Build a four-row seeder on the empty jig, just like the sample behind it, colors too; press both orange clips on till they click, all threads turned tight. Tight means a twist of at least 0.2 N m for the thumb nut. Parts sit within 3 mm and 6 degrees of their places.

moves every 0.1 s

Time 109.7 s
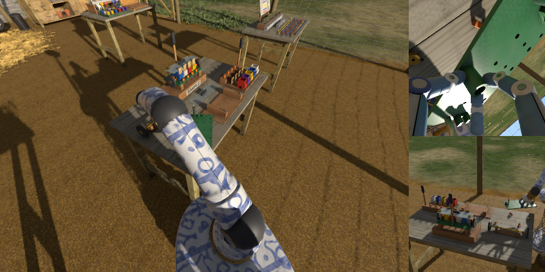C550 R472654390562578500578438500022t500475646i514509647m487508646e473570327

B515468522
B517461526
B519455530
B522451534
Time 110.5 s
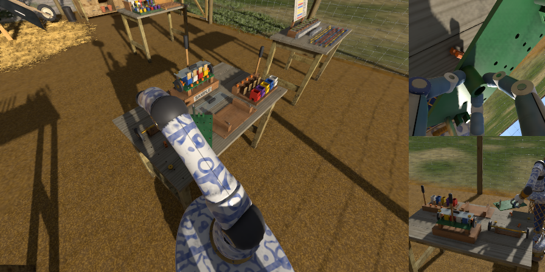C550 R472654390562579501579438500022t500475646i514509647m487508646e472570326

B530434545
B531432547
B531432547
B532432547
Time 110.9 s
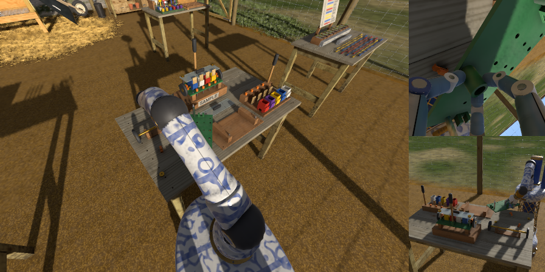C550 R472654390562579501579438500022t500474646i515509647m487508646e472570326

B531433545
B530434545
B528437543
B527440541
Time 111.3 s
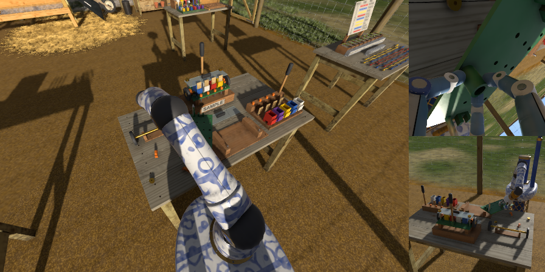C550 R472654390562579501579438500022t500474646i515508647m487508646e472570326

B525444538
B524448536
B521452533
B518459528
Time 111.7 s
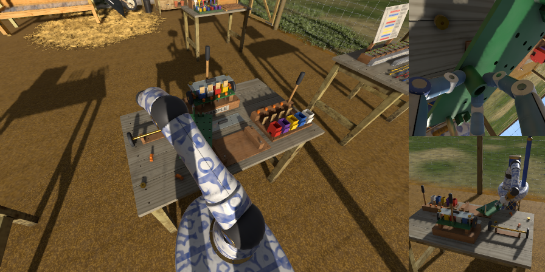C550 R472654390562578500578438500022t500474646i515508647m488508646e472570327

B516464524
B513470520
B510477516
B507484511
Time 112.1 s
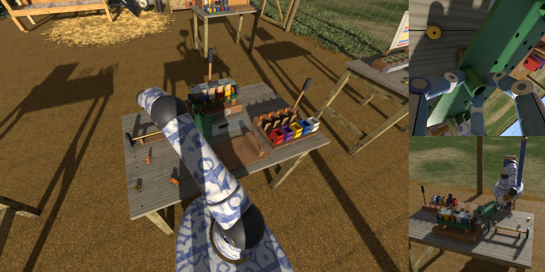C550 R472654390562579500579438500022t500474646i515508647m488508646e473570327

B504491506
hold
hold
hold
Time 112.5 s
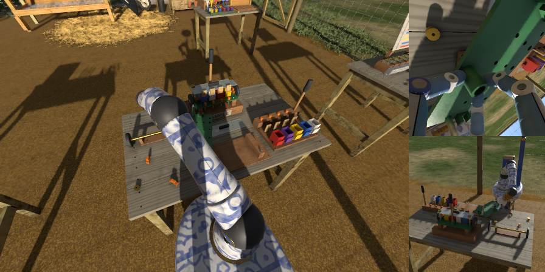C550 R472654390562578500578438500022t500474646i515508647m488508646e474570328

hold
Rt501518493i460481462
hold
hold
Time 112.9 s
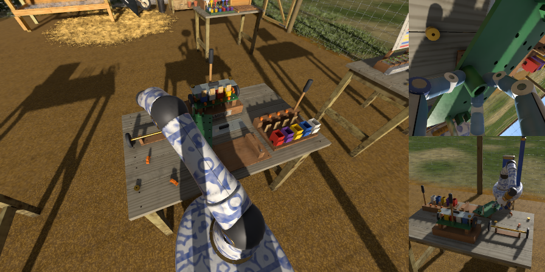C550 R472654390562578500578438500022t500474646i515508647m488508646e474570328

R512498500501506500500
R526500501501514502500
R542501503501521504500
R551502504501526505500
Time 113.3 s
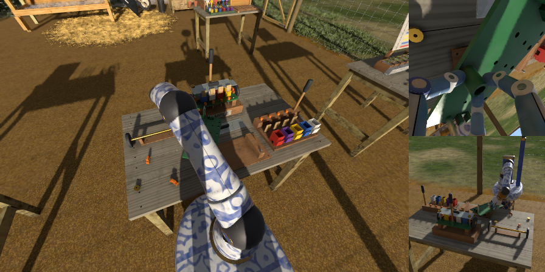C550 R484656391555582489580443482022t500474646i515508647m488508646e479568331

R556503504500529503500
R556503504499529502500
R555503504498529500500
R555503504497529499500
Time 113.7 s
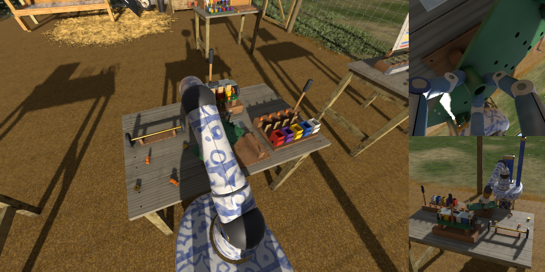C550 R508659392542585466568447450022t500474646i515508647m488508646e492569339

R554503504495528497500
R552503504494527496500
R545503503495523495500
R537502502495518495500
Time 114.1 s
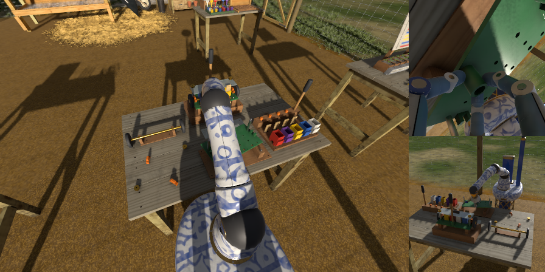C550 R526661392530581450547442433022t500474646i515508647m488508646e505579348

R527500502495514495500
R520499501495510496500
R511499500497505497500
Rt501518494i460482462m539486465
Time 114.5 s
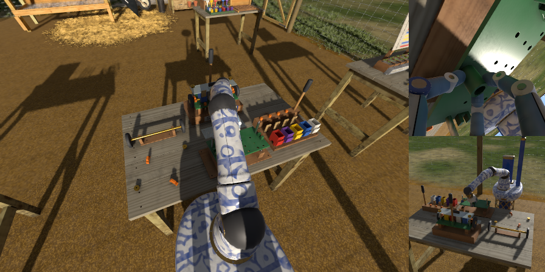C550 R535662393524578443534438429022t500474646i515508647m488508646e511586352

hold
hold
hold
R500499499498501500500
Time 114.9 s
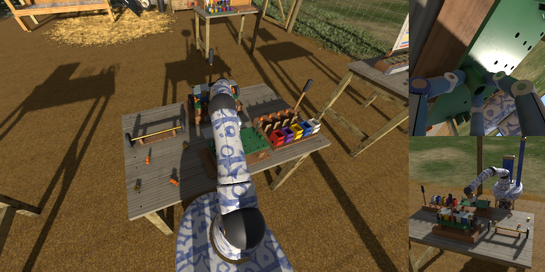C550 R535662393525578443534438429022t500474646i515508647m488508646e511586352

R500501499
R500503499
R499503499499501499500
R499503499499502499500
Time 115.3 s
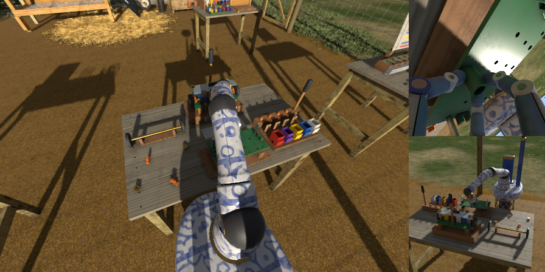C550 R535664393523579443533438428022t500474646i515508647m488508646e511587352

R500502500
R500502500499501500500e507504502
R499503499t501518493i459483461e507504503
R500503499e503506502
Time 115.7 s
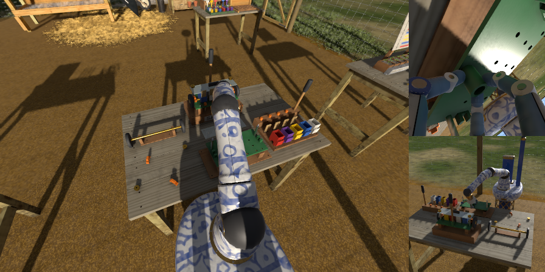C550 R535667393522579443532439427022t500474646i515508647m488508646e513587353

R500503499e500507502
R500503499497500500500e500508501
R500502499e500508501
R500502500t501518494m539487466e500507501
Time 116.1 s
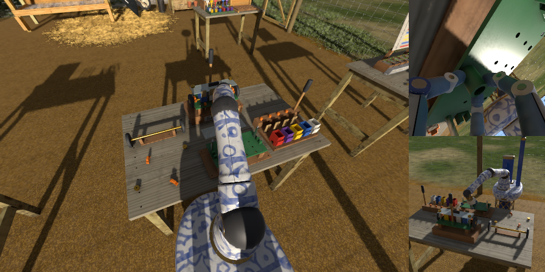C550 R535669393521579442533439428022t500474646i514509647m488508646e513589353

R499502500e499506500
R499503499e499506500
R499503499e500507500
R500501499e500506500
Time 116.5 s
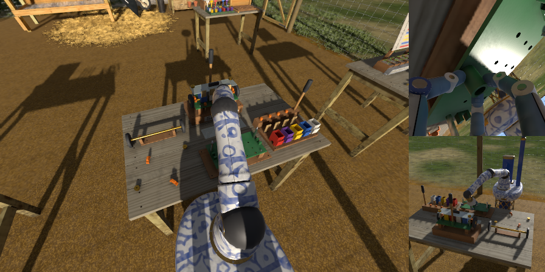C550 R535672393521579442533439428022t500475646i514509647m487508646e513591354

Re501504501
hold
hold
R500497500
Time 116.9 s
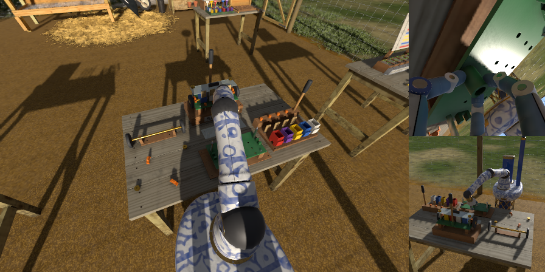C550 R535672393521579443533439428022t500475646i514509647m487509646e514591354

hold
hold
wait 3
R500498499t501514495i463483468m535488472
R500501498499500500500t500506498i482492490m516494491
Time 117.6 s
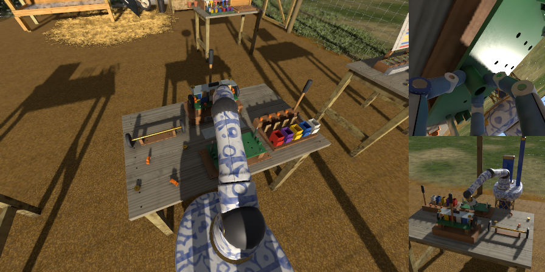C550 R535672393521579443533439428023t500475646i514509647m487509646e514591354

Rt500499500i500500501m500500501
Ri501500500m499500500
Rt500498500i501501499m499501499
Rt500498500i501501499m499501499
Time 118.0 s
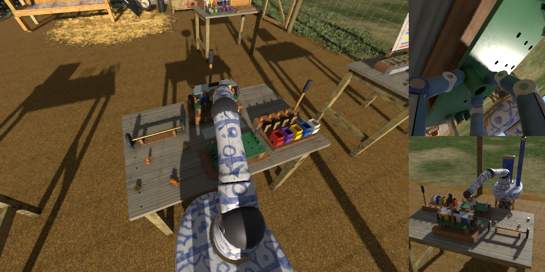C550 R535672393521579442533439428027t500472646i517510647m485509647e514591354

Rt500496500i503502499m496503499
R501499499t500489500i513508499m486508500
R501489500t500484500i515508499m485508500
R500478500500500501500t500482501i511506500
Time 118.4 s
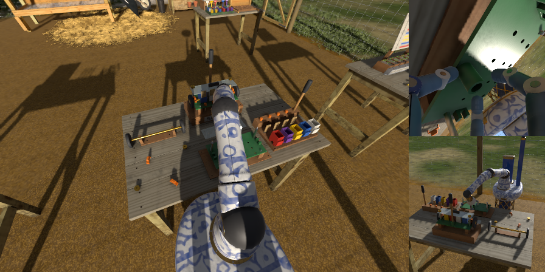C550 R535671393521579442533438428048t500464646i526516646m475515646e514591354

R499474500501497503500t500493501
R497476500501492506500t500503501i497498500m503498500
R490483501502484513500t500511500m504498500
R481492502503475519500t500512500i496497500
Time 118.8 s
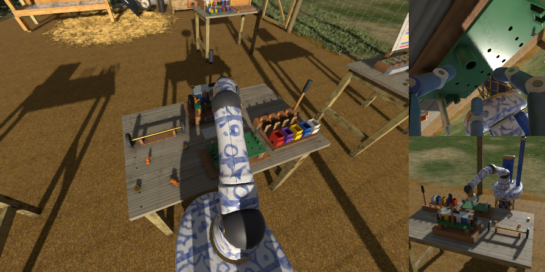C550 R532661393519583447552446434052t500462647i528516646m473516646e514582351

R470498503504470522500t500506500i499499500m501499500
R462501504505468522500t500507498i489493496m511493496
R455503506506467521500t500502500i498499500m501499500
R452504506506467519500t500504499i496498499m504498499
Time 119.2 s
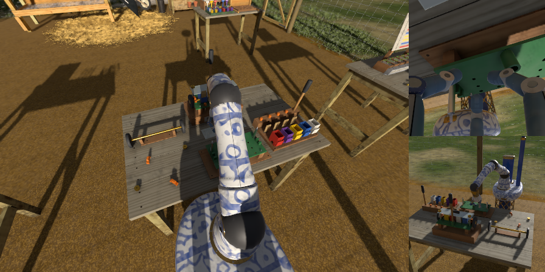C550 R515662396514591462590472466038t500469646i522512645m479512645e511572346

R451504506507466518500t500513496i488493495m512493495
R451505506507465517500t500500501i501501501m498501501
R452505506508465515500t500505499i494497498m505497498e496491494
R451505506508464514500t500494503i509505504m490505504
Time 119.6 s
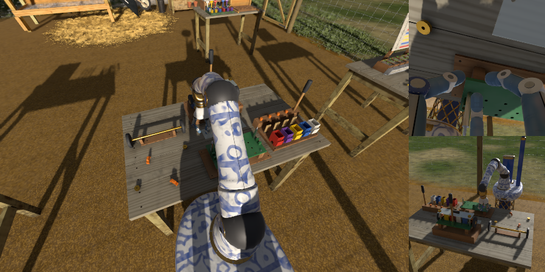C550 R497664399510596475599492508030t500474645i519511644m482511644e508568343

R451505506509464513500m493504502
R450505506510463511500
R450505507511463509500
R451506507511464508500i501501500
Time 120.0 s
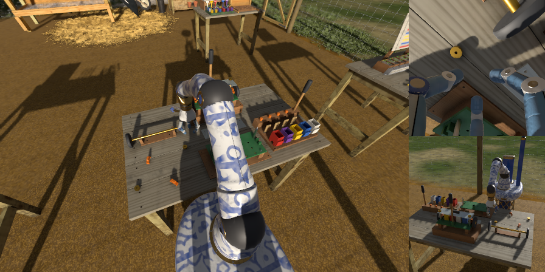C550 R473667403502600495577502564042t500471647i525514647m475514646e504567341

R450506507511463506500
R450506506512463504500
R449506506513463503500
R450507507513463502500
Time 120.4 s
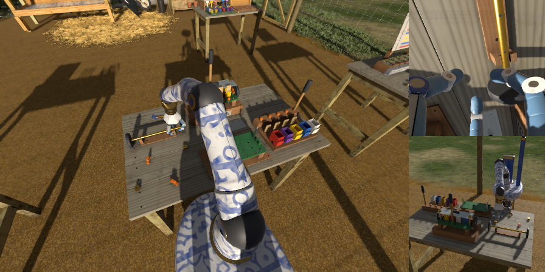C550 R451670406496599511533491594042t500471647i525514647m475514646e497569341

R450507507514463500500
R450506507514464498500e481512500
R456505506514469497500e482512500
R462505505512473497500
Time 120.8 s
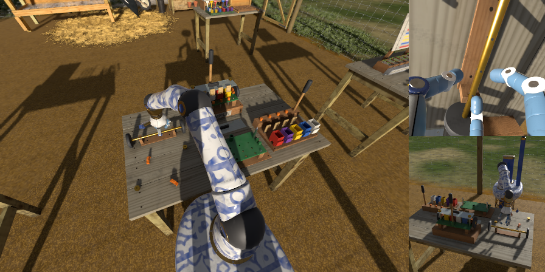C550 R432672409491596526485473595042t500471647i525514647m475514646e489574341

R472504504509480498500
R480503503507486498500
R489501502505492499500
hold
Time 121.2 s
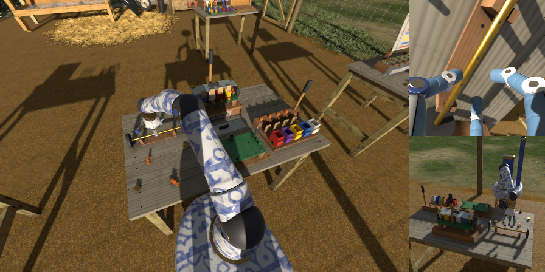C550 R424673410488594532467466588042t500471647i525514647m475514646e485577340

hold
hold
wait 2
R501501501
hold
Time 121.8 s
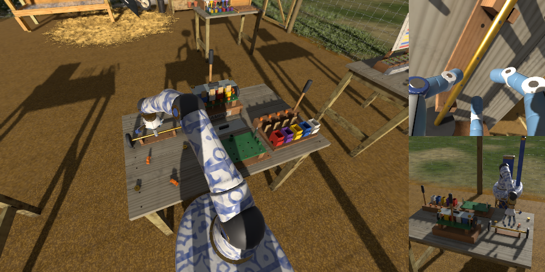C550 R424673411488594532467465588042t500471647i525514647m475514646e484577340

R501500500
hold
hold
R500509502
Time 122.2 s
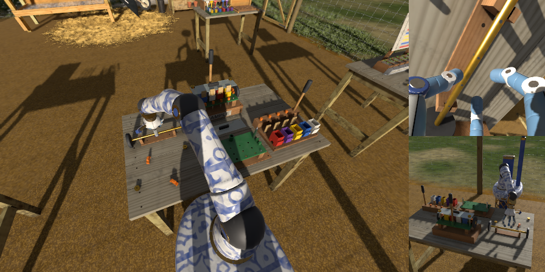C550 R424673410488594532467465588042t500471647i525514647m475514646e485577340

R500517503t500503500i497499500m502499500
R500520502t500506500i496497500m504498500
R500516501i496497500
R500510500t500506500i496497500m504498500
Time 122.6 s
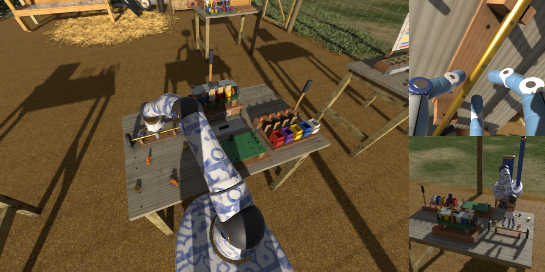C550 R424681411488594532467466588034t500475647i522512647m478513646e483581342

Rt500506500i495498500m504498500
Rt500506500i495498500m504498500
Rt500506500i495498500m504498500
Rt500500499i495497500m504498500
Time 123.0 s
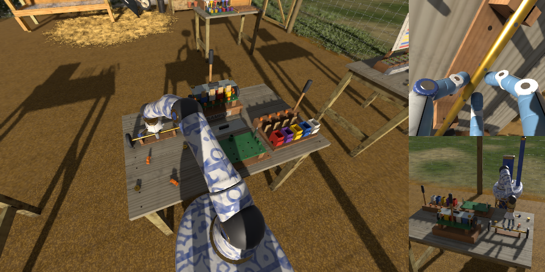C550 R424682411488594532467466588024t500481647i517510647m482511646e483582342

Ri495497500m504498500
Rt500499499i495497500m504498500
Ri500500499m504497500
Rm504497500
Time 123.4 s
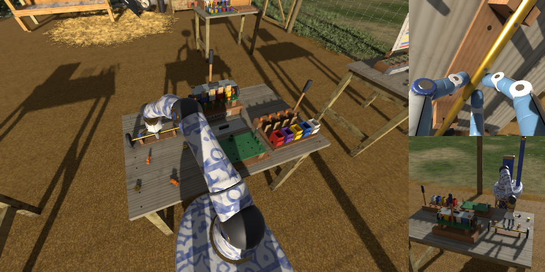C550 R424681411488594532467465588018t500480647i513508647m486509647e483582342

Rm504497500
Rm504497500
Rm505497499
Rm505496499
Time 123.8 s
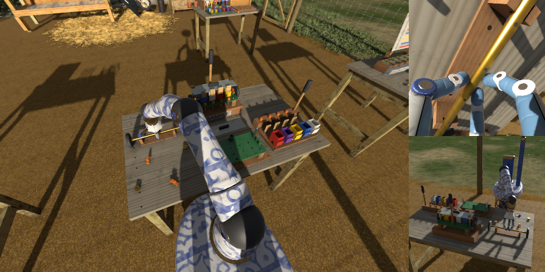C550 R424681411488594532467465588018t500480647i514509646m489507648e483582342

Rm506496499
Ri501500500
Rm506495499
Rt500508497i492495496m510492493
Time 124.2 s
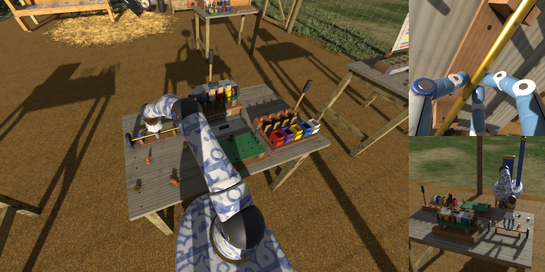C550 R424681411488594532467465588016t500480647i515509646m492507648e483582342

Rt500516493i482489489m519487485
Rt500522489i475485483m525483477
Ri480488486m522484481
Rt500521489i481488487m521484481
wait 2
R500500500t500518490i485490489m518486484
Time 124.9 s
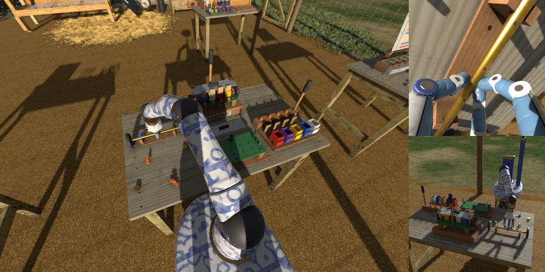C550 R424682411488594532467466588007t500482646i507506643m497506645e483582342

Rt500507495i497497497m503494494
Rt500494499i512506502m485505500
Rt500490501i517509504m478509502
Rt500489501i519509504m476509502
Rt500493501i512506502m484507502
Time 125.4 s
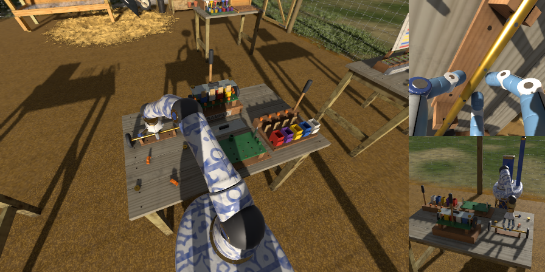C550 R424682411488594532467465588035t500473646i521513646m479512646e483582342

Rt500498500i504502500m495503500
R501498500
R501488500i499500500m502499500
R500479500
